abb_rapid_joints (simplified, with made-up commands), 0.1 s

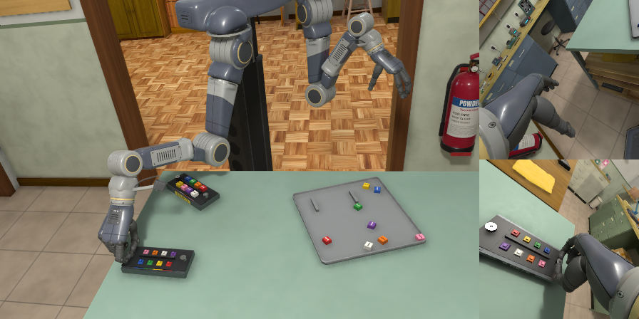R joints 86 34 2 74 14 -75 -25, 166 -737 26, 0 0 -100, 45 -89 0, 2, tips 18 34 106, 19 59 108, 6 43 65, -10 40 58, -21 40 53. L joints -23 12 26 138 -3 -111 -6, 371 200 138, 0 0 -100, -100 0 0, 96, tips 15 12 123, 21 -106 124, 4 -106 125, -13 -107 122, -28 -104 102. Torso joints 558. Base. Camera 940 -1014 775, -62 56 -55, 72 68 -12
T_ROB_R: MoveAbsJ [85.9,34.4,2.4,74.1,14.3,-74.7,-24.8], v10, fine, tool0;
T_ROB_R: g_MoveTo 2.4;
T_ROB_R: Set_thumb [17.6,33.8,106.0];
T_ROB_R: Set_index [18.6,59.0,108.2];
T_ROB_R: Set_middle [6.5,43.4,65.5];
T_ROB_R: Set_ring [-9.6,40.5,58.3];
T_ROB_R: Set_little [-21.2,40.2,52.8];
T_ROB_L: MoveAbsJ [-22.9,11.6,26.4,137.7,-2.6,-111.2,-6.4], v10, fine, tool0;
T_ROB_L: g_MoveTo 96.0;
T_ROB_L: Set_thumb [15.1,12.0,123.1];
T_ROB_L: Set_index [21.1,-105.7,124.2];
T_ROB_L: Set_middle [4.0,-106.2,125.3];
T_ROB_L: Set_ring [-12.5,-106.9,121.5];
T_ROB_L: Set_little [-28.1,-104.4,102.2];
Set_torso [557.9];
Set_base [0.0,0.0,0.0];

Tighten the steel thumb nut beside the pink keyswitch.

T_ROB_R: MoveAbsJ [78.8,32.0,3.3,77.9,-5.4,-73.3,5.6], v300, fine, tool0;
T_ROB_R: g_MoveTo 0.0;
T_ROB_R: Set_thumb [18.6,38.8,104.0];
T_ROB_R: Set_index [19.6,52.8,105.1];
T_ROB_R: Set_middle [6.5,44.4,63.5];
T_ROB_R: Set_ring [-9.6,41.5,56.3];
T_ROB_R: Set_little [-20.8,40.3,52.1];
Set_base [0.0,0.1,0.0];
